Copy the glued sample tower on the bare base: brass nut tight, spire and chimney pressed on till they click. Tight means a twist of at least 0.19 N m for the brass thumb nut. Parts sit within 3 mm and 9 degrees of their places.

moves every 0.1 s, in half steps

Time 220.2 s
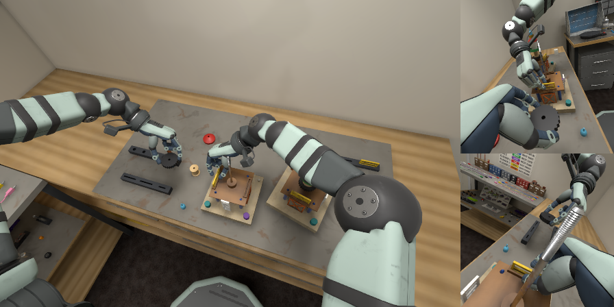C557 R481638324479589460408497540006t513526604i513553606m506536562r492534555e542571273 L448628332510584446402500482030t513491604i512434605m506463555r492465549e388557297

Rr500500501
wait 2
R501490498
R504480499
R502472499
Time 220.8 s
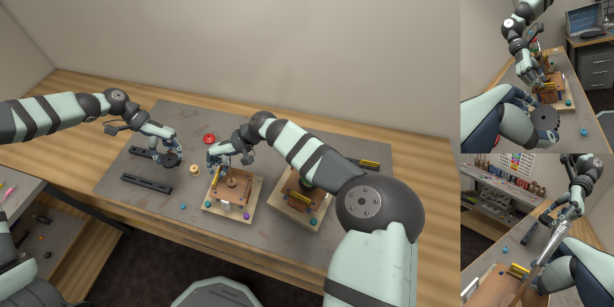C557 R481636325479589460408497540006t513526604i513553605m506536562r492534556e542570272 L448628332510584446402500482030t513491604i512434605m506463555r492465549e388557297

R501468504
R508464512
R517460522
R526458534
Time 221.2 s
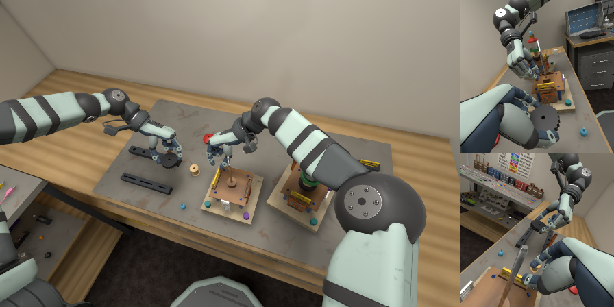C557 R483628328479590461408497540006t513526604i513553605m506536562r492534556e541568272 L448628332510584446402500482030t513491604i512434605m506463555r492465549e388557297

R536460540500502500500
R550460538502508499500
R566460529501516498500
R586458524503524497500
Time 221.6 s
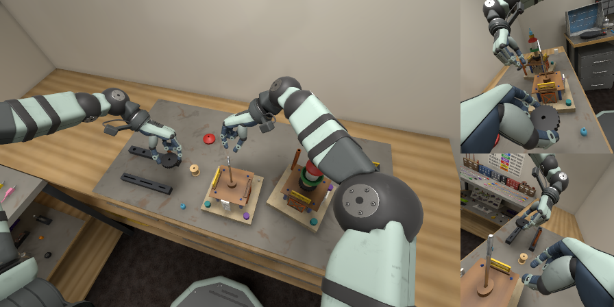C557 R495620337477590463412497547006t513526604i513553605m506536562r492534556e541569272 L448628333510584446402500482030t513491604i512434605m506463555r492465549e388556297

R597460518503526497500
R602460517503528495500
R598460516503528495500
R597462514503530495500
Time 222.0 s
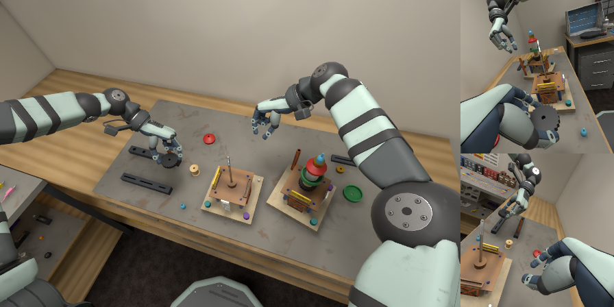C557 R516612341473591470423498564006t513526604i513553605m506536562r492534556e549564267 L448628332510584446402500483030t513491604i512434605m506463555r492465549e388556297

R599464511503530495500
R595472506502530493500
R592482503504532491500t500499500i500501500
R585494501505532488500
